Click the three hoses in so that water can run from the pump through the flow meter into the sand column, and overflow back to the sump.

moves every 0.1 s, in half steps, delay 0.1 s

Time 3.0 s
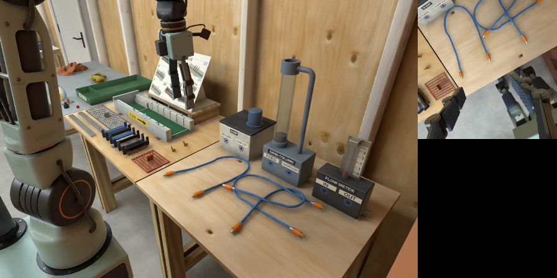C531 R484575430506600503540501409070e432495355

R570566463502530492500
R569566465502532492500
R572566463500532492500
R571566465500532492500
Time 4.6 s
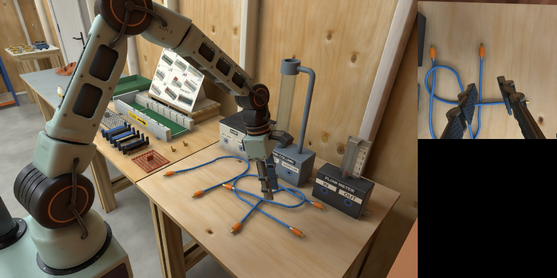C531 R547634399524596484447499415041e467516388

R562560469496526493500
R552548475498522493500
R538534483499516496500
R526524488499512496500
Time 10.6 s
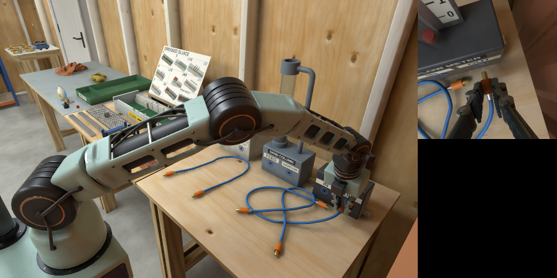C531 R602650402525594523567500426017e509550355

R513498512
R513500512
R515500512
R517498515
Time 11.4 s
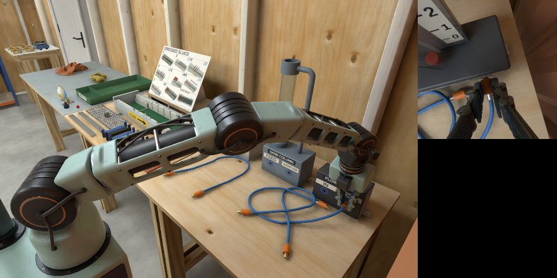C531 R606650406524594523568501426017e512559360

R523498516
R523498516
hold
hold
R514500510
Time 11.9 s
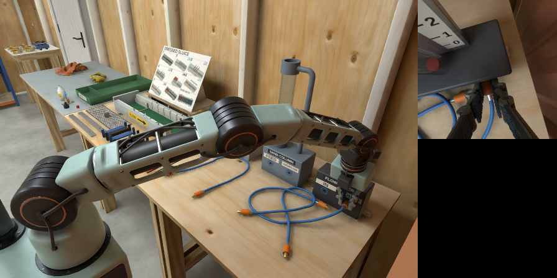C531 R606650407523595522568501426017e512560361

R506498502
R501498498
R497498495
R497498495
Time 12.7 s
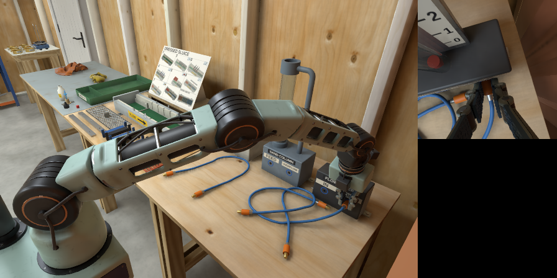C531 R606650406526594524567500426017e511556359

hold
R500498500500502500500
R495484497502504501500
R489472493502508501500
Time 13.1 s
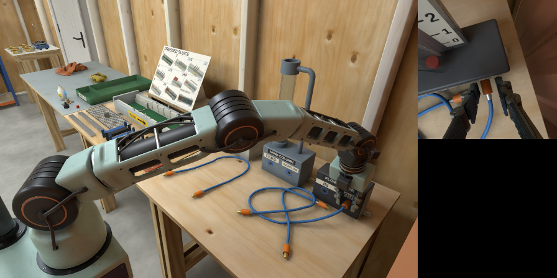C531 R606650406526594523567500425032e511555359

R489470489503520503500
R490476491505530503500
R489480493505534503500
R487480494505534503500
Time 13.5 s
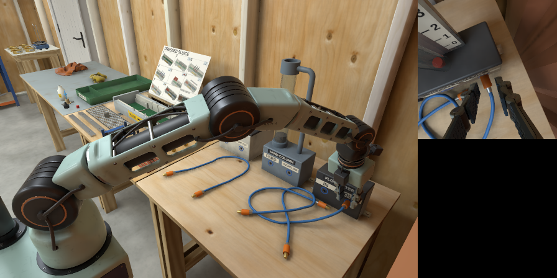C531 R604644404528594521553503415032e507547359

R483482493505536503500
R481486495505536503500
R480490497505534503500
R477494500506534502500
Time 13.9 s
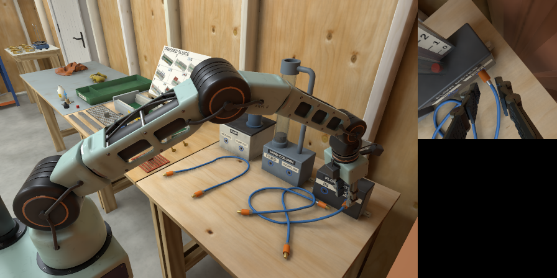C531 R600640403531593518528509404032e503539362

R477502500506536502500
R476504504508534502500
R478508506506534500500
R480510507506534500500
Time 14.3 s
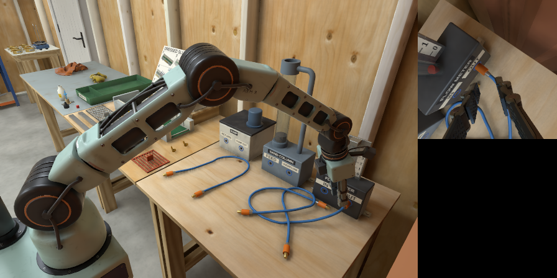C531 R595640403534593514502514401032e498534367

R482510514506534500500
R484510512506536500500
R485510517506536500500
R485510517505534497500
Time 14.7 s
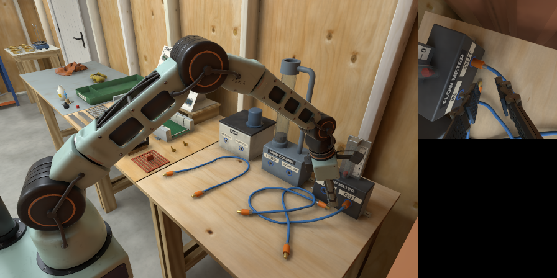C531 R591643406538592509476520405032e494532375

R489510520505534497500
R490510520505536497500
R493512519505536497500
R494510521505534495500
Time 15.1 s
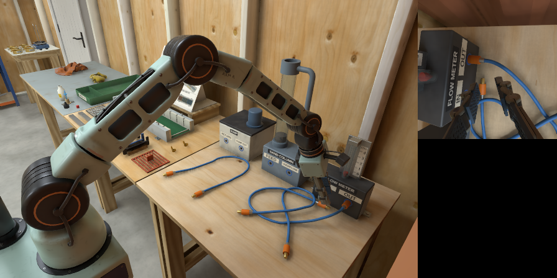C531 R589645410541591503452524416032e490534386

R495508519505530495500
R496506515503526497500
R497504512502520499500
R497504510501512498500
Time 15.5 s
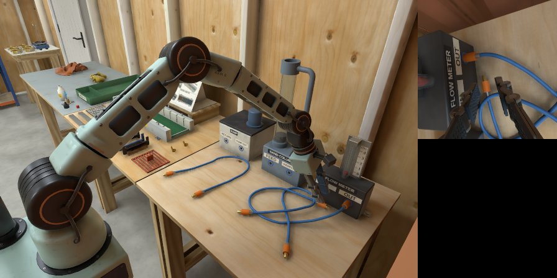C531 R588647414543590497435528429032e486537394

R499504504501506498500
hold
hold
hold
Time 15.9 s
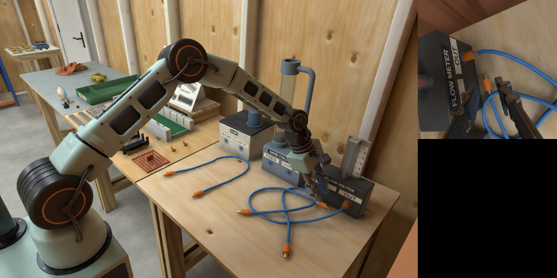C531 R588647415544590496433529432032e486538396

R510518501500500500492
R522538504
R522546510
R515542512
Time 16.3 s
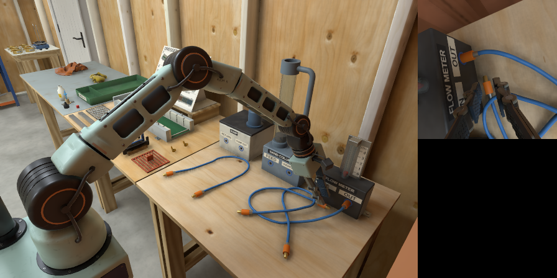C531 R591654416543590495432529432024e489545397

R506532510
R500526506
R498514506498500501500
R498506501495500505500
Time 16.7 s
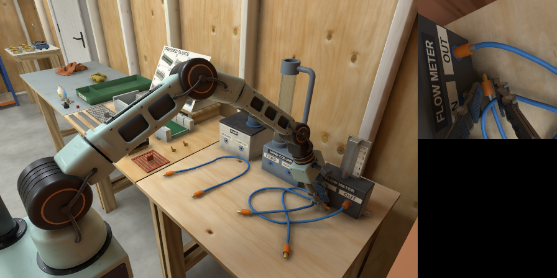C531 R592659418543590495432528432024e491550398

R494504498491504510500
R493504496486508513500
R491506495483508518500
R491506494483508518500
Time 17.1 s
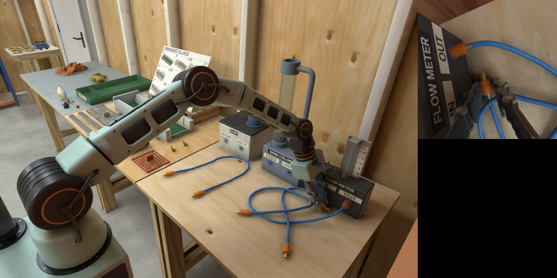C531 R590660417533593484427515433024e493557400

R493504494491506512500
hold
R500498500500500500500
hold
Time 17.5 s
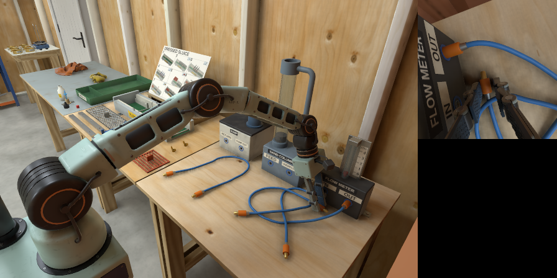C531 R589661416528594479425508434024e495561400

R500500500
hold
R502500501498500501500
R504502501497502505500
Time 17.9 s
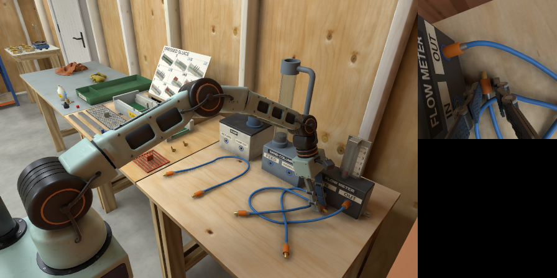C531 R589661416528594479425507434024e495562400

R504504501497504505500
hold
hold
hold
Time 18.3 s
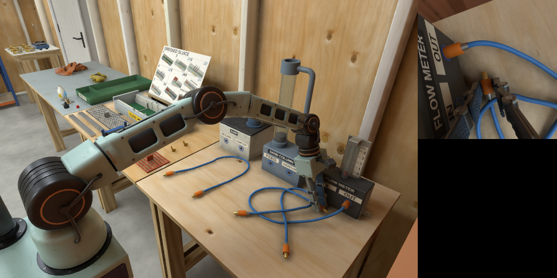C531 R590661416525594477424505436024e497566400

R500502500500500500476
hold
hold
hold
hold
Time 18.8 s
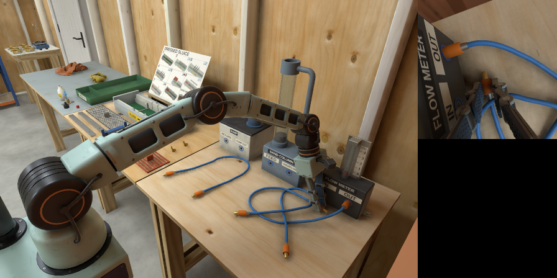C531 R590661416525594477424505436017e497566400

hold
hold
hold
R493482494500494500500
R486462490500488500500
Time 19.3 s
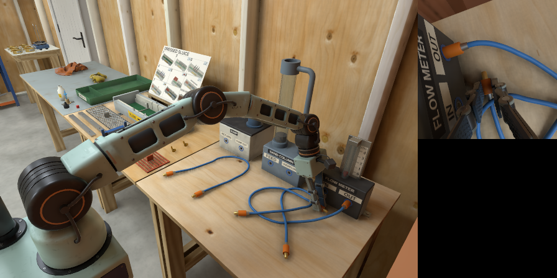C531 R589660416526594477425504434017e496563400

R478444488500478500500
R473442486498468501500e470408482
R463440492498464501500
R454444500499464502500
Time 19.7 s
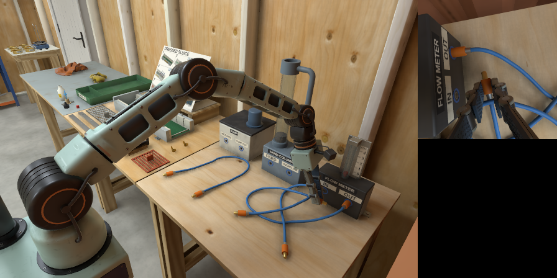C531 R583648413531594483441504419017e489544397

R448452509499464502500
R444460514498464501500
R443466520498464501500
R442470524498464501500
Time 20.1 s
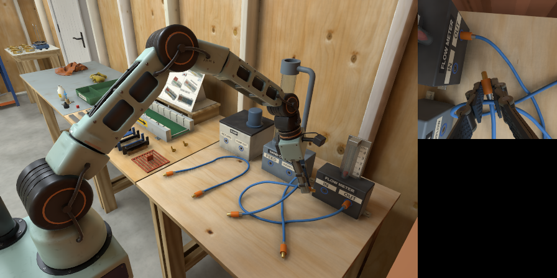C531 R571638417534593491466504406017e479527392

R441470526498464501500
R441472528499464502500
R442478532499464502500
R443486536498462501500
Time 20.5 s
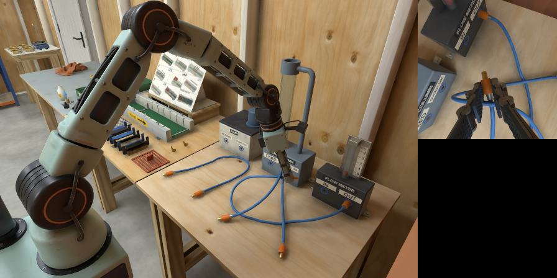C531 R558633423536593500493503400017e470517387

R448500546498462501500
R455512552499464502500
R467524555499464502500
R474530557500464500500
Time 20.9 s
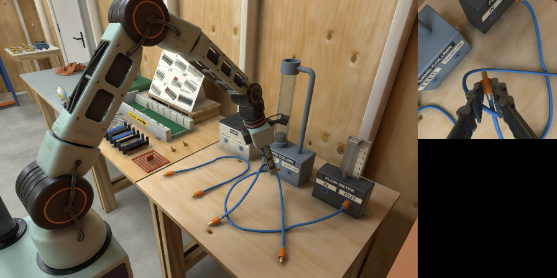C531 R548635434534594509522501402017e468516386

R479536556500464500500
R482540559500462500500
R490540560500462500500
R497538557500464500500
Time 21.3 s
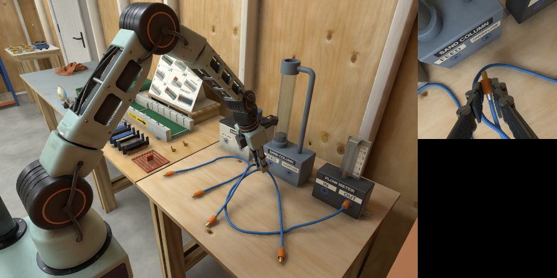C531 R544643447531594517548500412017e474521389

R508534546501468498500
R515530537502474499500
R517524527502480501500
R516516517500488500500
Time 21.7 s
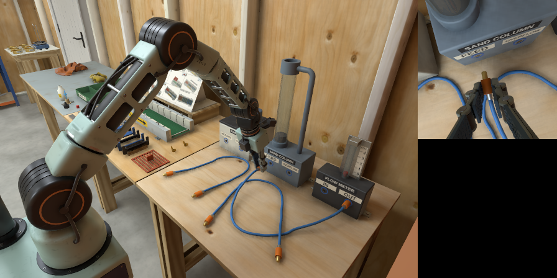C531 R547650455527594523565500424017e482528390

R510506509500494500500
hold
hold
R498500499
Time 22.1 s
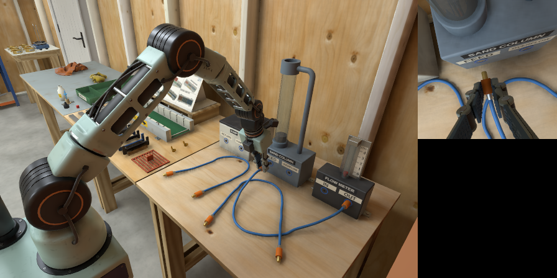C531 R548650456526594524567500426017e484530389

hold
R500500500
R507500504
R514500508499500502500
R516500510
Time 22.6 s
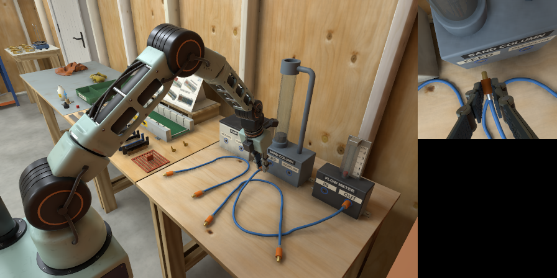C531 R549650457526594524567500426017e485531390

R515500512
R515500512
R513500512
R513500512
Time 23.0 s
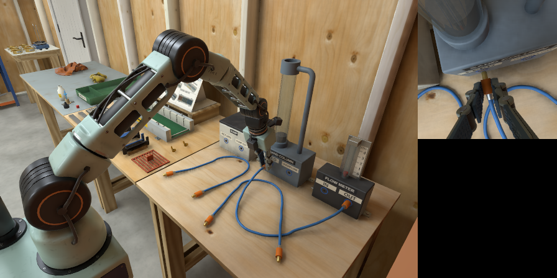C531 R552651460525594523567500426017e486534391

R517498513
R521500516
R523500516501500498500
R524500519
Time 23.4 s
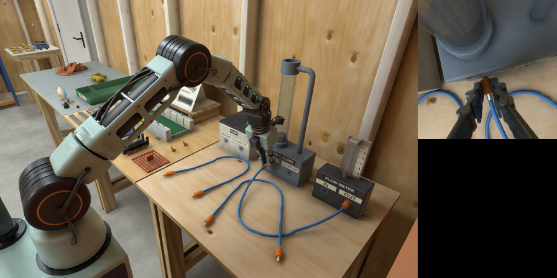C531 R554651461524594522567500426017e488537392

R525500521
R523500516
hold
R524500519
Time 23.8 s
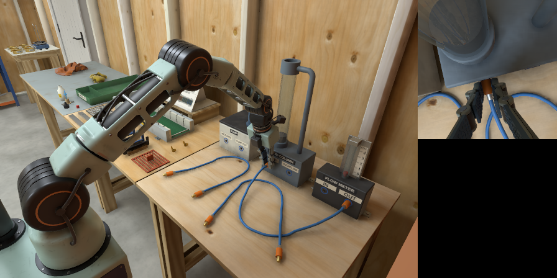C531 R555651462523595521567500426017e488539393

hold
hold
R514500510
R506500502
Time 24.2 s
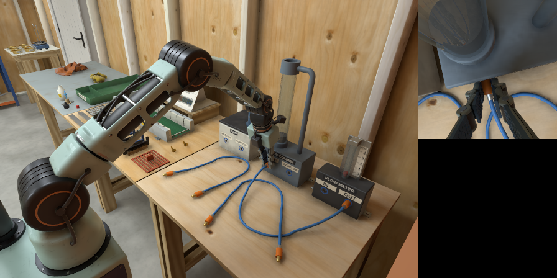C531 R555651462523595521567500426017e488538393

R501498498
R499498496
R497498495
hold
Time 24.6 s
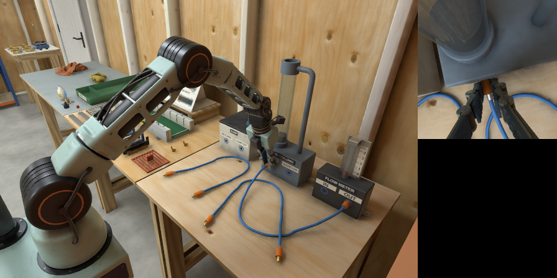C531 R555651462525594523567500426017e487536392

hold
R499498498500500500523
R501498498
R502496501
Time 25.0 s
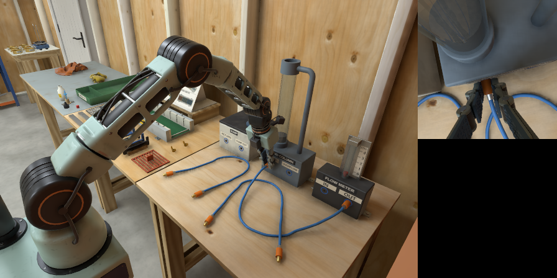C531 R555651462525594523568500426024e487536392

R501496502
R493482496500496500500
R486468490500490500500
R481462487500480500500
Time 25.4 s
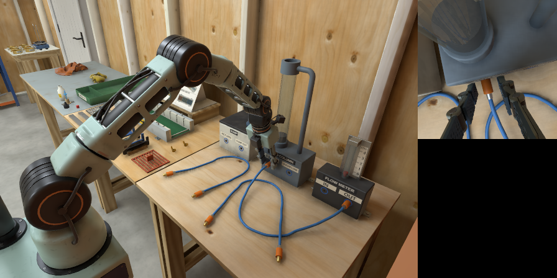C531 R554648461525594524569500428040e487533390

R475466485499468502500
R469472485499464502500
R462478488500462500500
R455486490500462500500
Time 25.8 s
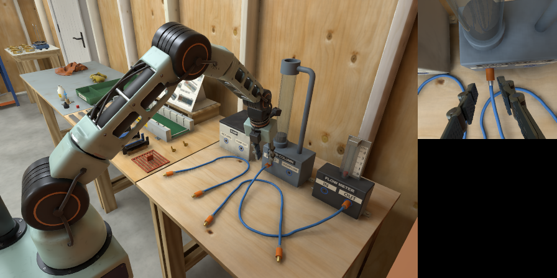C531 R548641458519594529584500446040e487527380

R455492490499462502500
R455498492499462502500
R453502491499462502500
R452504493499464502500
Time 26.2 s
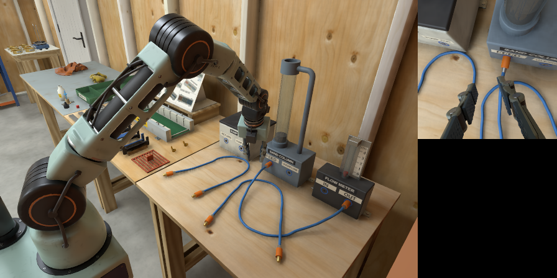C531 R538639456510594533596499472040e489525372

R454504494499464502500
R454504494499462502500
R452506493500462500500e516508471
R452506493500462500500e515508473
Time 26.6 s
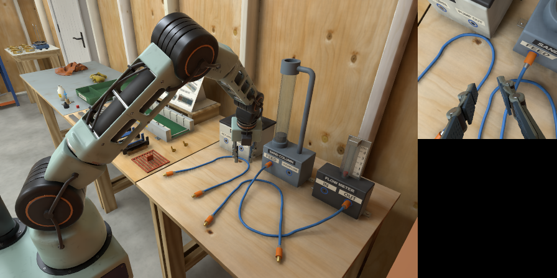C531 R527640455500594534600499501040e491525367

R453504491499464502500
R452504493501464502500
R452504493501462502500
R454504494499462502500
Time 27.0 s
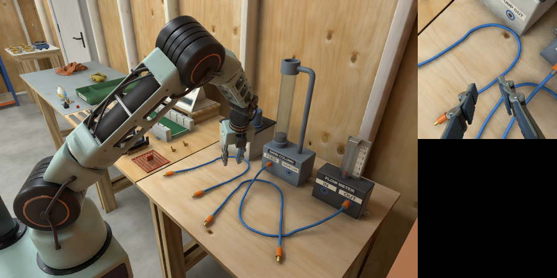C531 R517641453491594533596499529040e494527363

R454506494499464502500
R453506491500462500500
R453504491500462500500
R452502493499464502500
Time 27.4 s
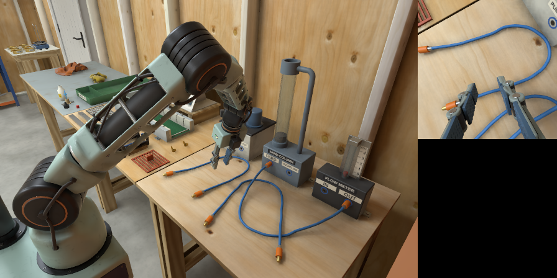C531 R507642451482594529584499555040e495529361

R452504493499464502500
R453506498500462500500
R454506502500462500500
R453506504500462500500
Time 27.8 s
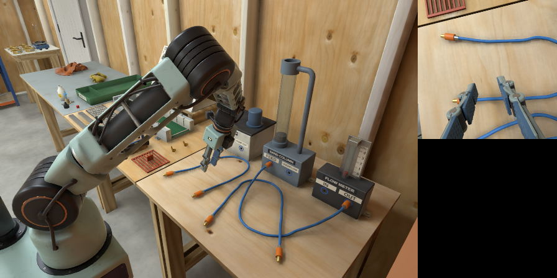C531 R496643450474594522565500576040e497531362

R454506508500462500500
R456506511499464502500
R457508515499464502500
R456506517500462500500
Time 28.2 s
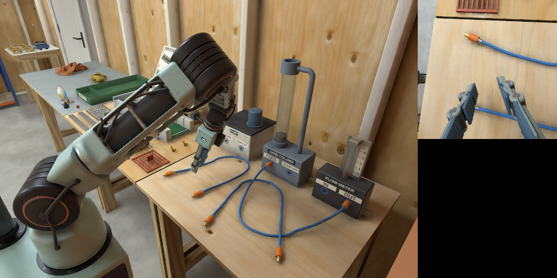C531 R486644452469594514541500591040e498535368

R457506520500462500500
R459508522500464500500
R460508525500464500500
R460506525500462500500
